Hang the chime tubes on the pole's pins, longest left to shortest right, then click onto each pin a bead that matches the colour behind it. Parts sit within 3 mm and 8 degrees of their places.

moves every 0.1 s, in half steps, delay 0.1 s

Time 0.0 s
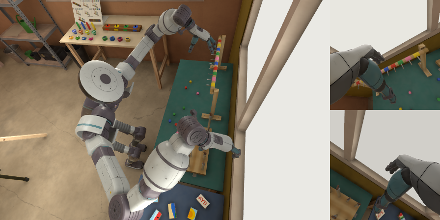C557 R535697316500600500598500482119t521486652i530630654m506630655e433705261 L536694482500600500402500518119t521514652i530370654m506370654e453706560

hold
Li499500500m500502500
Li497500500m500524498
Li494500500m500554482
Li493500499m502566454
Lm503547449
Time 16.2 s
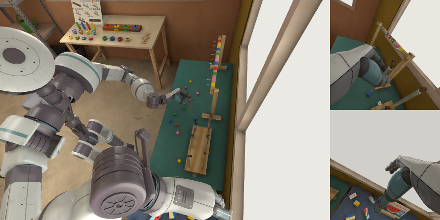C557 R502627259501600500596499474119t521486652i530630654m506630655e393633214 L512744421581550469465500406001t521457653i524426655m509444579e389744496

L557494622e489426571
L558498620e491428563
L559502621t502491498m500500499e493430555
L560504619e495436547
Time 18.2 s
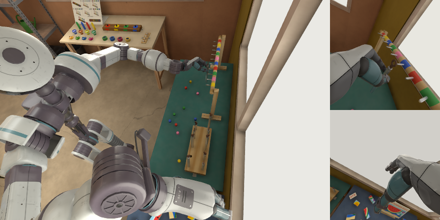C557 R502627259500600500596500474119t521486652i530630654m506630655e393632214 L549745489582550472467501406001t522457653i524426655m509444578e390710523

L534504489e531518480
L534500491e531510485
L527502492
L516504495
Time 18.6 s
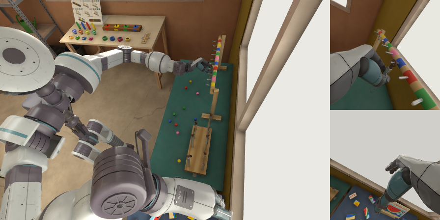C557 R502627259500600500596500474119t521486652i530630654m506630655e393632214 L556746487582550473468501405001t522457653i524426655m509444578e396714519

L505502498
L499502502
hold
hold
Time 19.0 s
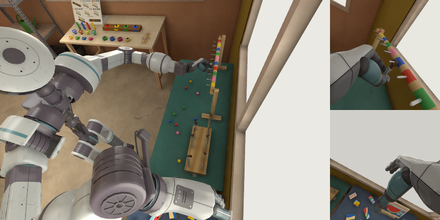C557 R502627259500600500596500474119t521486652i530630654m506630655e393633214 L557746487582550473468501405001t523457653i524426655m509444578e398715518

hold
Lt501493498i501507498
L500502500t500498499i500502499
Lt500501500i500499500
hold
Li500499500
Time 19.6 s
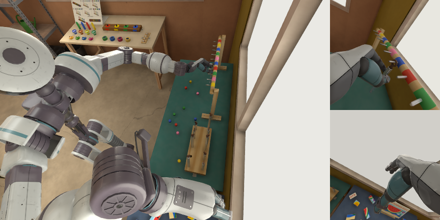C557 R502627259500600500596500474119t521486652i530630654m506630655e393633214 L557746487583550473468501405003t522458653i524425655m509444578e398715518

Lt500501500i500499500
Lt500503500i500497500
Lt500508500i499493500m500501503
Lt499507500i499495500m500501505
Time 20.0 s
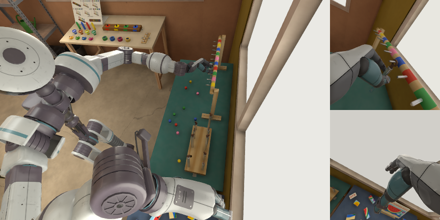C557 R502627259500600500596500474119t521486652i530630654m506630655e393633214 L557746487582550473468501405007t522460653i524422655m509444578e398716518

Lt499504500m500499509
Lm500501505
Lm500503506
Lm500502505
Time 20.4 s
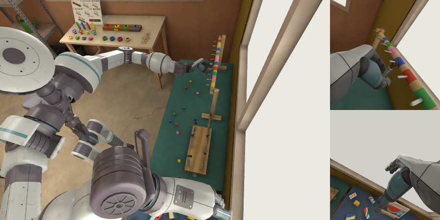C557 R502627259500600500596500474119t521486652i530630654m506630655e393633214 L557746487582550473468501405014t522466653i523418655m509446587e398716518

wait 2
Lm500499502
hold
Lm500499502
L497500501
L482490504
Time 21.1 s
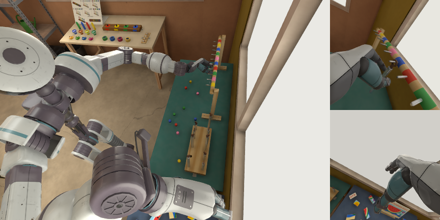C557 R502627259500600500596500474119t521486652i530630654m506630655e393633214 L557746487582550473468501405013t522466653i523418655m509446593e398715518

L462480502
L441480470500502500500e466474525
L430492432499504502500e468494512
L435506398e480526491
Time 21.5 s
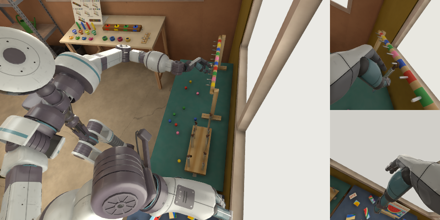C557 R502627259500600500596500474119t521486652i530630654m506630655e393633214 L550743486582550473468501405013t522466653i523418655m509446593e393712521

L449518381e496552470
L463522371500502500500e509568455
L473522369500504500500e517574443
L476528369e521578436
